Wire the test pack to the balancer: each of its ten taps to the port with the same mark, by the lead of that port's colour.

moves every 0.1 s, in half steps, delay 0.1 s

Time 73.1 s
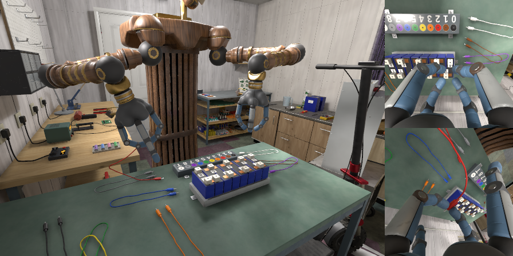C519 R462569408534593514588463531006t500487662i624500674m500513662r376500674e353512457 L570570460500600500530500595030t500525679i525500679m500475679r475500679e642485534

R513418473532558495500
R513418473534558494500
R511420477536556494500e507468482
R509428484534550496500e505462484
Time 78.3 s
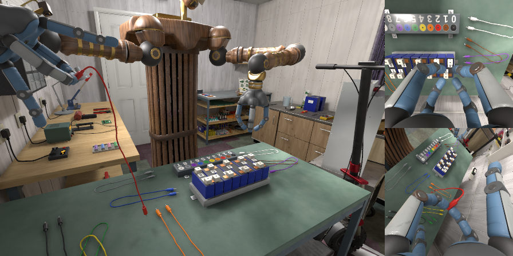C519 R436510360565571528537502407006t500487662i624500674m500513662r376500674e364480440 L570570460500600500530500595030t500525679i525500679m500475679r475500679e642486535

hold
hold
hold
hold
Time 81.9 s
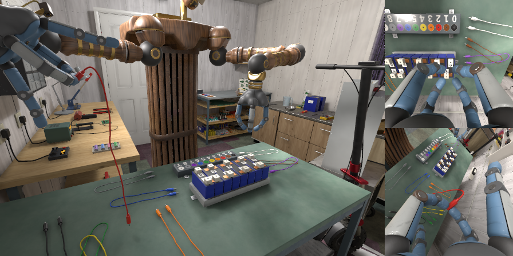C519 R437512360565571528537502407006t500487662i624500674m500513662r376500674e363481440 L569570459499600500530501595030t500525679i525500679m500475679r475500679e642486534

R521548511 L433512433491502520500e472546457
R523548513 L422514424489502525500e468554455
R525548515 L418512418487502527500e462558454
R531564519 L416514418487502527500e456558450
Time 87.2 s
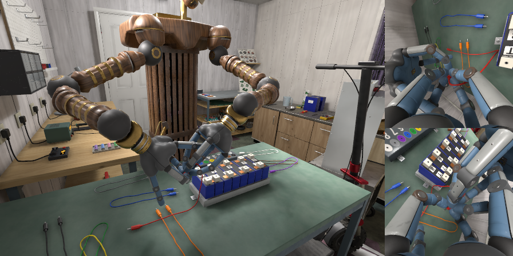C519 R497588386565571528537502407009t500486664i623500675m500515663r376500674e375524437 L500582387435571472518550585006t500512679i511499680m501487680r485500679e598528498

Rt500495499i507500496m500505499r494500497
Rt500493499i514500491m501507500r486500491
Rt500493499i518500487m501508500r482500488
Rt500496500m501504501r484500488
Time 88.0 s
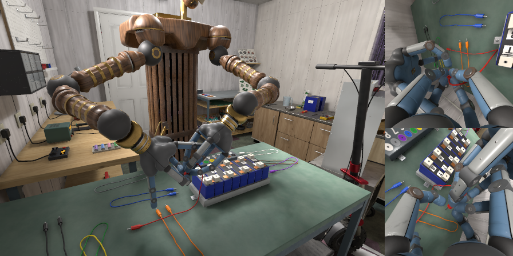C519 R497589386564572527537502407026t500478663i631500669m500523663r357500660e375524437 L501582387436571472519550585006t500513679i511499680m501487680r485500679e598527498

R484510497i521500480r497500497
R472520493i519500480
R459528488i517500481
R443506483i507500492r497500497e490504510 Lt499482489i476502484m495528482r526501483
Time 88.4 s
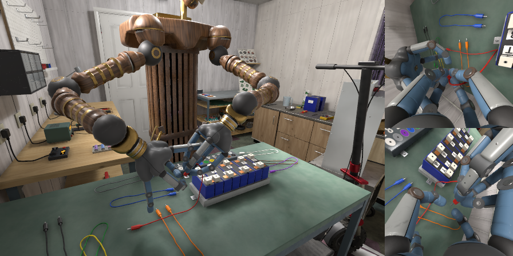C519 R493593384564572527537502407024t500478663i651500653m500522663r359500662e374526439 L501582387436572472519550585006t500513679i511499680m500487680r485500679e598527498

R431472477i495500505r497500497e482482507 Lt499485491i482502488m495523486r521501487
R425444473i492500508r497500497e480468503 Lt499485491i482502489
R427428475i493500507r493500494e480460501 Lt499485491
R427422473i497500503e482456499 Lt499485491
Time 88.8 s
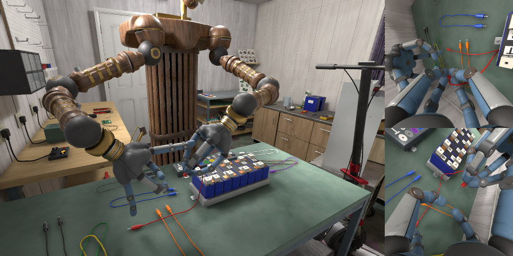C519 R478589378565571527537502407024t500478663i649500655m500522663r361500664e370524442 L500582387435571472518550585006t500513679i512499680m500487680r485500679e598528498

R427430473500500502500r493500494e486458497
R439474481493500520500e491446488
R453528488484500545500
R470570497479502559500i502500498 Lt499484491i482502489m495522486r522501486
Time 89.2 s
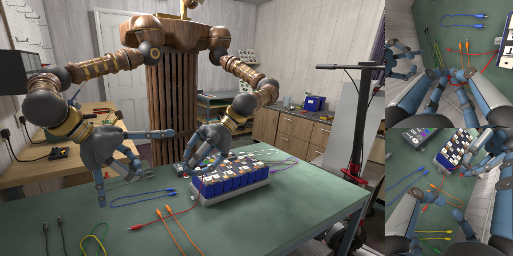C519 R463577372561575525537502407024t500478663i644500659m500522663r354500658e364513443 L500582387435571472518550585006t500513679i512500680m500487680r485500679e598528498

R482594501477502563500
R486596503477502559500e540448450
R488586503478502553500 Lt499484490i483502489
R490564504484502541500i503500497 Lt499484491
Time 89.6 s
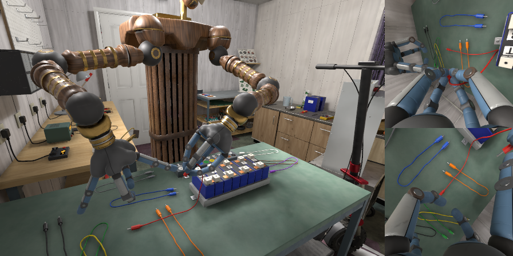C519 R456596370522597510535502406024t500478663i644500659m500522663r354500658e369500435 L501582387435571472518550585006t500513679i512500680m500487680r485501679e598528498

R494542504487502527500 Lt499484491
R496520504493500514500 Lt499484491i483502490r523501486
Lt499484491m495522487
R500498504 Lt499484490
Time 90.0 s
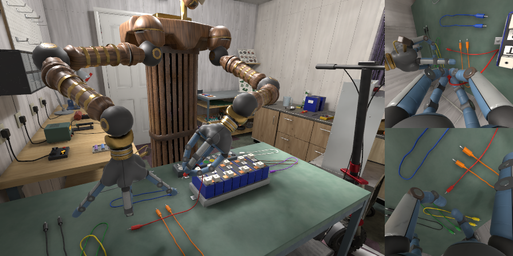C519 R453607370501600500533500406024t500478663i644500660m500522663r354500658e375497429 L500582387435571472518550585006t500513679i512500680m500487680r485501679e598528498

Lt499484490
Lt499484490r523501485
Lt499484490
Lt499484490i484502490
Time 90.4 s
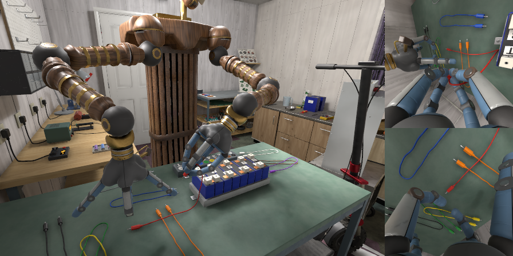C519 R453607370501600500534500406024t500478663i644500660m500522663r354500658e376497429 L500582387435571472518550585006t500513679i512500680m500487680r485500679e598528498

R502498504 Lt499484490
Lt498484490
Lt498484490
Lt498484491
Lt498484491
R500512504 Lt498484491i484502491r524501485
R500540504e516526491 Lt498483490
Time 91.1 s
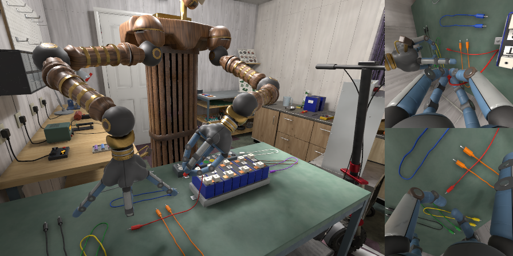C519 R454607370501600500534500406024t500478663i644500660m500522663r354500658e376497429 L500582387435571472518550585006t500513679i512500680m500487680r485501679e598528498

R500560504498502502500e518534491 Lt498483490
R500566504e518542493 Lt498483490
R500562504e516542495 Lt498483491i485503491
R500552504 Lt498483490m494522487
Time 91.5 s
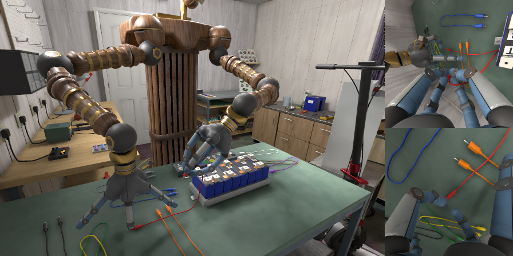C519 R453621370500600500533500406024t500478663i644500660m500522663r354500658e378503428 L500582387435571472518550585006t500513679i512500680m500487680r485500679e598528498

R500540504 Lt498483490r524501484
R500528504 Lt498483490
R500518502 Lt498483490i485502491
R502516504 Lt498483490
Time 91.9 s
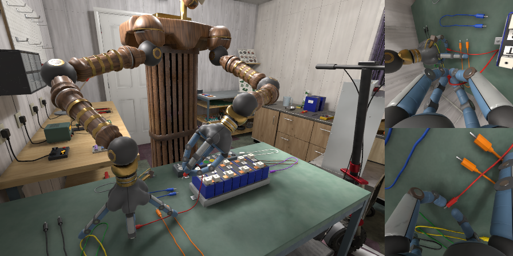C519 R453630370500600500533500406024t500478663i644500660m500522663r354500658e380510428 L500582387435571472518550585006t500513679i512500680m500487680r485500679e598528498

R502512504 Lt498483489
R500504502 Lt498483489
Ri504500496 Lt498484490
Rt500499500i505500495 Lt498484490
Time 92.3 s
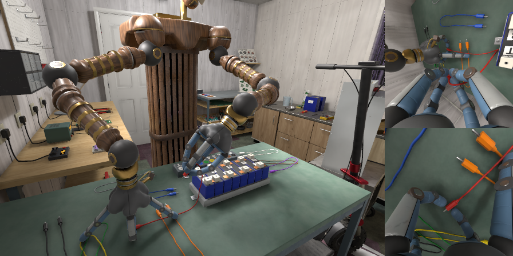C519 R453632371500600500533500406023t500479663i644500660m500522663r354500658e381512428 L500582387435571472518550585006t500513679i512500680m500487680r485500679e598528498

Lt498484490r525501484
Ri506499494 Lt498483490i486502492
Lt498483490
Rt500499501i506500494 Lt498483490
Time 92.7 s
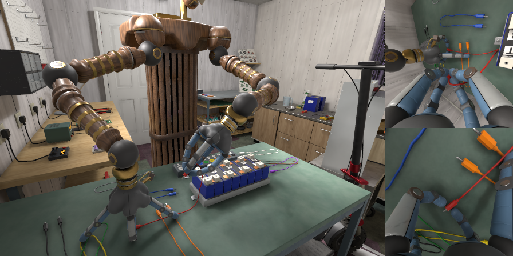C519 R453632370500600500533500406023t500478662i645500658m500521662r354500658e381512428 L500582387435571472518550585006t500513679i512500680m500487680r485500679e598528498

Rt500502501i501500499m500497501 Lt498483490
R498498502500502500500t500504501m500496501 Lt498483490
R498498502500504500500i499500501m500496500 Lt498483490
Rt500505500m500495500 Lt498483490
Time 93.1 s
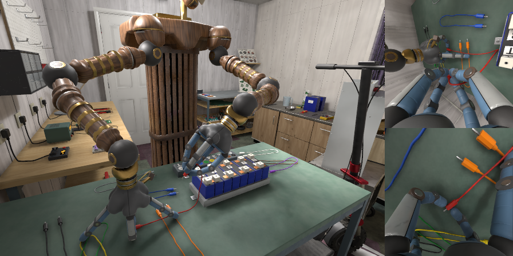C519 R453632370500600500532500405018t500481663i645500658m500519663r354500658e381512428 L500582387435571472518550585006t500513679i512500680m500487680r485500679e598528498

Rt500505500m500495500 Lt498483490
Rt500505500 Lt498483490r525501483
Rt500505500m500498500 Lt498483489
Rt500503498m500495497r501500501 Lt498483489i487502492
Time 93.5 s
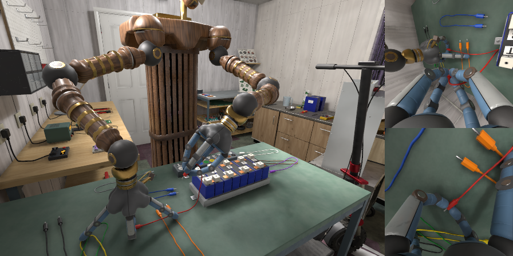C519 R453632370500600500531500405009t500486663i645500658m500515663r354500658e381512428 L500582387435571472518550585006t500513679i512500680m500487680r485500679e598528498

Rt500506495i497500503m500489493r504500503 Lt498483490
Rt500510492i493500506m500483488r508500507 Lt498484490
Ri490500508r508500507 Lt498484490
Rr508500506 Lt498483490
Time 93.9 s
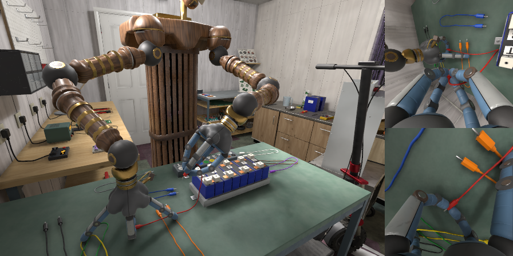C519 R453632370500600500531500405006t500487662i644500660m500513662r357500660e381512428 L500582387435571472518550585006t500513679i512500680m500487680r485500678e598528498

Rr509500507 Lt498483490i487502493
Ri492500506r509500507 Lt498483490
Rr508500506 Lt498483490
Lt498483490
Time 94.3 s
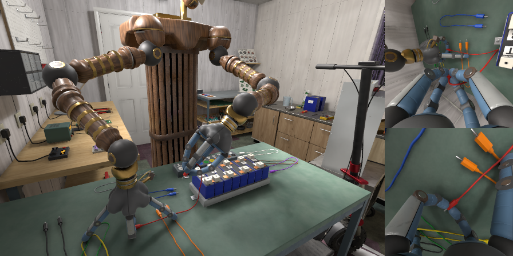C519 R453631370500600500531500405006t500487662i641500662m500513662r360500663e380512428 L500582387435571472518550585006t500513679i512500680m500487680r485500678e598528498

R500498502 L502498504t498483490r526502483
R500478504 L508490510504496500500t498483490
R502452504i492500506r508500506e496472496 L517480519512490497500t498483490
R507428512502498498500i492500505r508500505e490458498 L525468529518484495500t498483490
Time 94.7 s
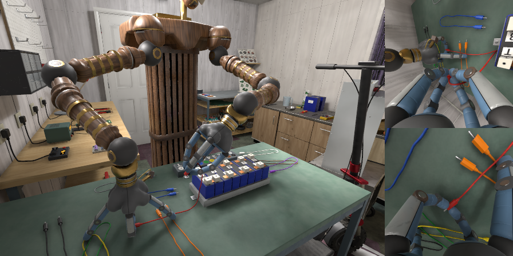C519 R453628370500600500531500405006t500487662i635500666m500513662r366500667e380511429 L502581388436572473516548586006t500513679i512500680m500487680r485501678e599528498

R513416521504496494500i492500505r508500505e486458503 L534460536520480495500t498481488i484502491m493525484r528501481
R524404533508496490500i492500505e480460509 L540454544526476493500t498479487i481502489m494527482r530501479
R530394543511494485500i492500505r506500504e477460513 L546452550530470493500t498478486i479502487m494530480r532501477
R532390547513490483500i492500504r505500503e477464515 L551452554532468491500t498479486r530501479
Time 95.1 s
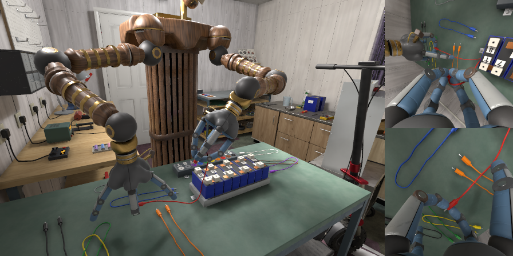C519 R457609376506600504534502406006t500487662i627500672m500513662r374500672e375500430 L509573397444579475502531595006t500513679i512500680m500487680r486501678e607519500

R534390546513490481500e477468517 L555458558532466491500t497479486r529501480
R534390546511492481500i496500502r501500500e479470517 L557466559529464489500t497479486
R536392548511492483500i495500502e485476513 L559474561529462489500t497479486e535448518
R540396552513490481500r501500500e488482511 L561480563529462489500t497479486e533450520
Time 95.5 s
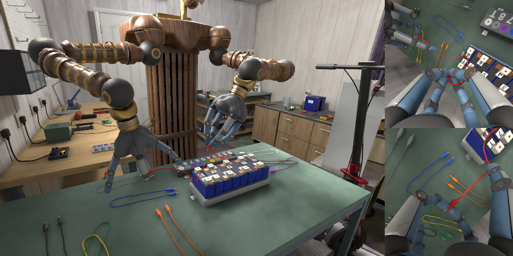C519 R465585386518598512541504409006t500487662i619500675m500513662r378500675e369491435 L522565409456587480477510597006t500513679i512500680m500487680r485500678e617507505

R545404560513490479500r503500501e488488511 L563488565527462487500t497479486e531458523
R553422572513492479500e490502508 L563496565525460487500t497479487i480502488e527462521
R564444585513490479500r504500502e494518506 L563498565523460487500t497479487e527462523
R570468593513490479500r504500502e500532500 L561504563521460485500t497479487
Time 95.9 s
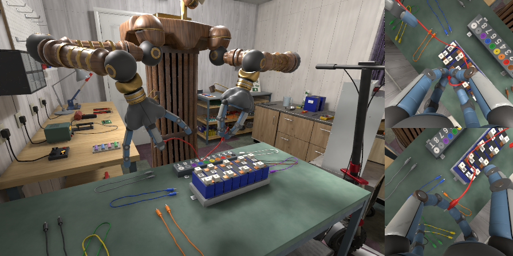C519 R476566401530593522547506412006t500487662i616500677m500513662r381500676e365488438 L536564424469594486448496585006t500513679i512500680m500487680r485500678e625497511

R573486597511492479500e502546500 L557510559521458483500t497479486
R575498599511492479500e504550498 L555522558519458483500t497479486m493529480
R575500599511492479500e512554493 L553532556515458483500t497479486i481502488
R575502599509492478500e514562495 L548544552513460483500t497479486
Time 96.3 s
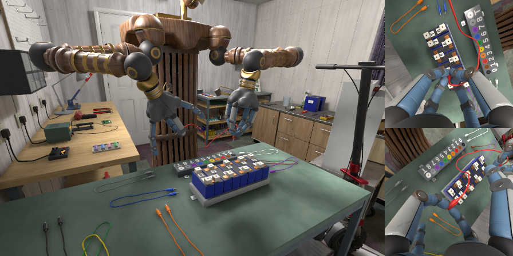C519 R491563422541586532554505416006t500487662i616500677m500513662r384500677e365495439 L549568437484598492423493563006t500513679i512500680m500487680r485500678e631490517

R577502599509492478500e516560493 L542550544513462485500t497479486
R575506597509494480500e522562491 L534548536511466487500t497479486
R570512593509494480500e526562491 L527542529507472488500t497479486
R556518575507496484500e522558495 L521532523504480490500t497479486
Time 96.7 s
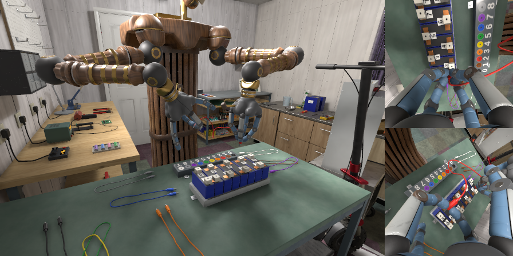C519 R507564444551576540559502419006t500487662i616500677m500513662r384500677e368506437 L557578446496600498408497539006t500513679i512500680m500487680r485500678e633490520

R539520554503498488500 L513520517504486492500t497479486r530502479
R523512531502498492500 L507510512t498483490i488503493m493523486r524502485
Lt498484491i489503494m493521487r522502486
R502498504 Lt498484491r523502485
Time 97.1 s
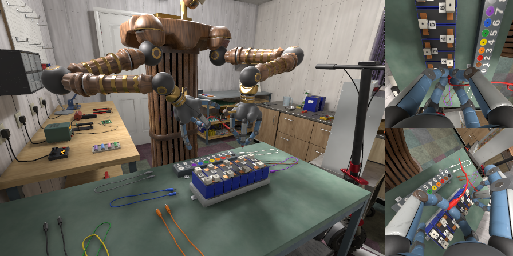C519 R515568454556571543561500421006t500487662i616500677m500513662r384500677e372516437 L560583449500600500405500531006t500513679i512500680m500487680r485501679e633490520

R500498504 Lt498484490r526501482
Lt498482489
Lt498482489
Lt498483490r525501484
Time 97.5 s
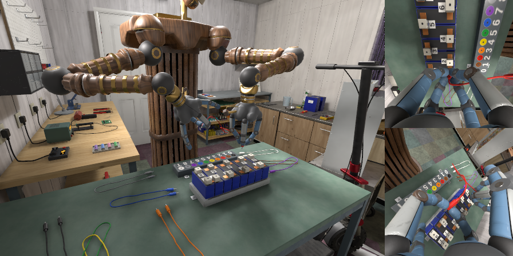C519 R515567454556571543561500421006t500487662i616500677m500513662r384500677e372516437 L560583449500600500405500531006t500513679i512500680m500487680r485501678e633490520

Lt498484491
L500508502t498483490
L502522502t498483490r526502483
L502532504t498482490
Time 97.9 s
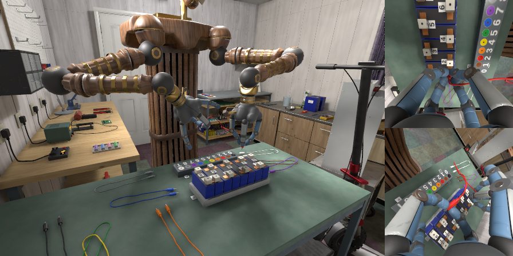C519 R514567454556571543561500421006t500487662i616500677m500513662r384500677e372516437 L560584448500600500405500531006t500513679i512500680m500487680r485501679e633491520

L502532504498498500500t498482490
L500528504t498483490
L500524504t498484490
L500518504t498484490
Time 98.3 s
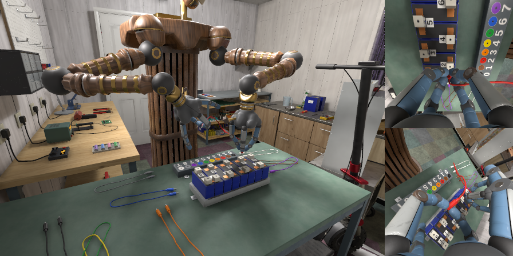C519 R515567454556571543561500421006t500487662i616500677m500513662r384500677e372516437 L560591449500600500405500530006t500513679i512500680m500487680r485501679e633496520

L500512504t498484490i489502494
L500510502t498483490
L500510502t498483490
Lt498484490
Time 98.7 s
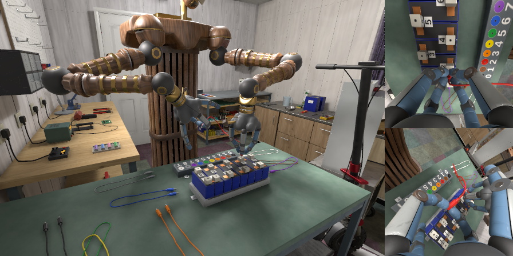C519 R514567454556571543561500421006t500487662i616500677m500513662r384500677e372516437 L560594449500600500405500530006t500513679i512500680m500487680r485501678e632498520

Lt498482489i486502492m493524485r527501481
L502502504t498480488i483502490m493527483r530501479
Lt498478486i480502488m494529480r532501477
Lt498478486r530502479
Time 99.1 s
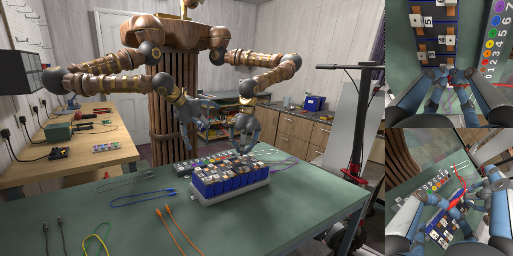C519 R514567454556571543561500421006t500487662i616500677m500513662r384500677e372516437 L560595449500600500405500530006t500513679i512500680m500487680r486501678e632499520

L500506504t498478486
L498512506t498478486i481502488e496506496
L498516506t497478486e496508496
L500520504t497478486e496510496
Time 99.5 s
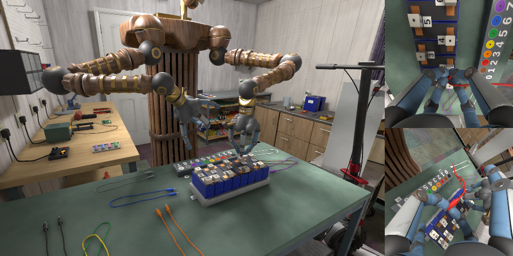C519 R515567454556571543561500421006t500487662i616500677m500513662r384500677e372516437 L560596449500600499405500530006t500513679i512500680m500488680r486501678e632499520

L500528504t497478486i482502489e496514496
L500530504t497478486r530501479
L500530504t500480487i471500479m500531479r527499482
L502530504
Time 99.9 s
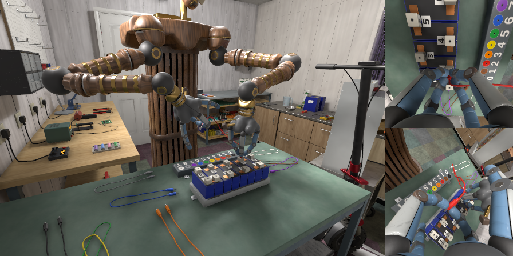C519 R514567454556571543561500421006t500487662i616500677m500513662r384500677e372516437 L560597449501600499405501530005t500513679i511500679m500488680r486501678e632499519

L502530504
hold
hold
L502522504
L502512504
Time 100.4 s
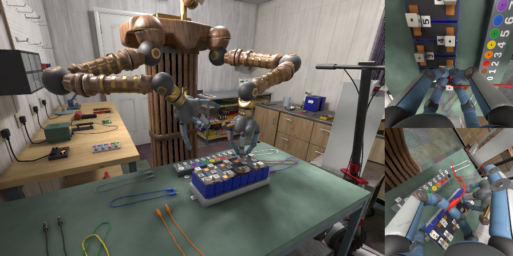C519 R514568454556571543561500421006t500487662i616500677m500513662r384500677e372517437 L560597449501600499405501530005t500513678i511499679m500488680r485500678e632500519

L502504504
L502500504500500502500
L502498504
L500496504
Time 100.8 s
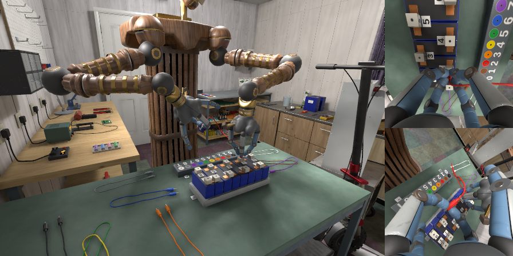C519 R515568454556571543561500421006t500487662i616500677m500513662r384500677e372516437 L560597449500600500405500530006t500513679i511500679m500488680r485501678e632500520

R500498504 L500496504
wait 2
L500500504t500486492i480500487m500522486r520500488
L500502504t500496498i494500497m500507497r506500497
Lt500501500i501500500m500499500r499500500
L500500504t500501500i501500500m500499500r499500500
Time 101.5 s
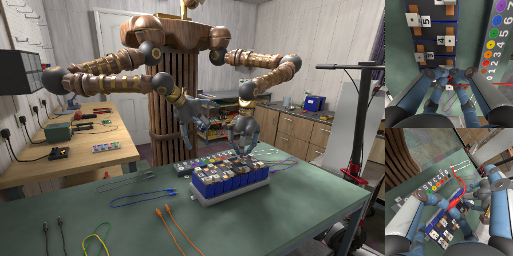C519 R515567454556571543561500421006t500487662i616500677m500513662r384500677e372516437 L560597449500600499405500530007t500514679i512499679m501487680r484500678e632500520

L500486502t500502499i501500499m500498499r498500499
L500466502t500502499i502500499m500498499r498500499e500476496
L502454504t500506499i508500499m500493499r494500499
L500450504t500509500i512500500m499489499r490500501
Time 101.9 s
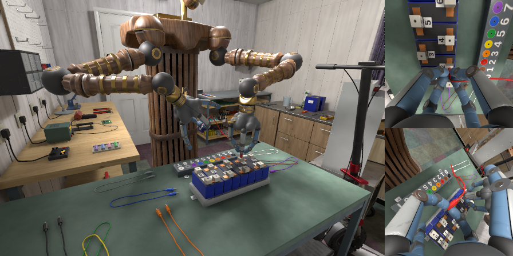C519 R515568454556571543561500421006t500487662i616500677m500513662r384500677e372516437 L560592449500600499405500530012t500516678i514499679m501485679r482500678e632497520

L500436504i510500500m499491499r493500501
L500420506500504502500m499495500r497500501e506458506
L507428524494518506500e526462533
L512448543489532513500
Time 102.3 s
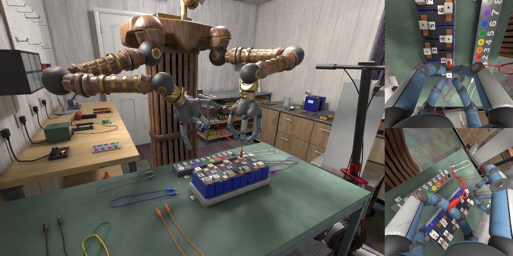C519 R515567454556571543561500421006t500487662i616500677m500513662r384500677e372516437 L560577450499600498406499533029t500525678i524499678m500475679r475500679e634490521

L517470563481546519500
L521486573475556521500
L522494575471558521500e563542643
L520496575469558519500e549540646
